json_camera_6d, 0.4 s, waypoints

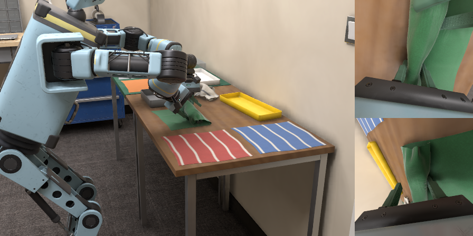R 66 -31 1744, 65 49 58, -63 77 5, 64. L 42 -44 1848, 1 99 16, -95 5 -30, 32. Base. Camera 1381, -1 -94 -34
{"right": {"position": [0.066, -0.031, 1.744], "rotation": [0.425, 0.405, -0.809, -0.633, 0.773, 0.054], "gripper": 0.064}, "left": {"position": [0.042, -0.044, 1.848], "rotation": [0.305, 0.147, -0.941, -0.952, 0.053, -0.300], "gripper": 0.032}, "base": [0.000, 0.000, 0.000]}

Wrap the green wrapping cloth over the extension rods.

{"right": {"position": [0.055, -0.034, 1.711], "rotation": [0.412, 0.422, -0.808, -0.708, 0.707, 0.008], "gripper": 0.079}, "left": {"position": [0.040, -0.044, 1.848], "rotation": [0.303, 0.147, -0.941, -0.953, 0.051, -0.299], "gripper": 0.025}, "base": [0.000, 0.000, 0.000]}
